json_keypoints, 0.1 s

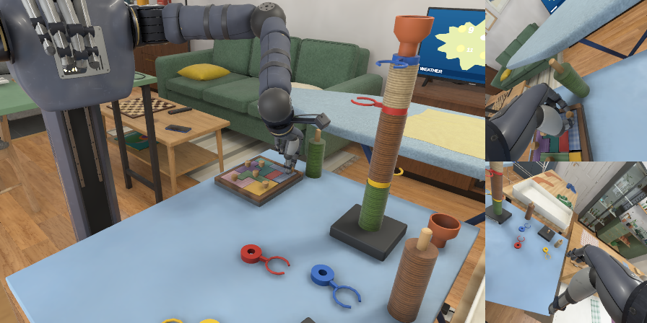R 497 -110 370, 0 0 -100, 100 0 0, 96, tips 15 -12 123, 21 106 124, 4 106 125, -13 107 122, -28 104 102. L 516 353 39, 0 0 -100, 43 -90 0, 4, tips 15 -32 124, 16 -59 126, 6 -44 72, -10 -40 63, -21 -39 57. Base. Camera 1050 -252 462, -69 57 -46, 63 77 1
{"right": {"points": [497.0, -109.9, 489.7, 438.9, -109.9, 369.7, 554.9, -109.9, 369.6], "thumb": [14.9, -12.1, 123.1], "index": [21.1, 105.7, 124.2], "middle": [3.9, 106.3, 125.3], "ring": [-12.6, 106.7, 121.6], "little": [-28.2, 104.4, 102.2]}, "left": {"points": [516.2, 352.5, 158.8, 521.3, 341.8, 38.8, 510.9, 363.9, 38.8], "thumb": [14.5, -32.1, 124.1], "index": [15.6, -59.3, 125.8], "middle": [6.4, -43.8, 71.6], "ring": [-9.8, -40.5, 63.3], "little": [-20.9, -38.9, 57.4]}, "base": [0.0, 0.0, 0.000]}

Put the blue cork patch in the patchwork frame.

{"right": {"points": [497.1, -109.8, 489.6, 439.0, -109.7, 369.7, 555.0, -109.8, 369.5]}, "left": {"points": [516.4, 352.6, 159.6, 522.2, 340.1, 39.6, 510.2, 365.6, 39.7], "thumb": [14.5, -29.1, 124.1], "index": [15.6, -62.2, 125.8], "middle": [6.3, -43.6, 72.2], "ring": [-9.9, -40.6, 63.0], "little": [-20.6, -38.9, 58.1]}, "base": [0.2, 0.0, 0.000]}
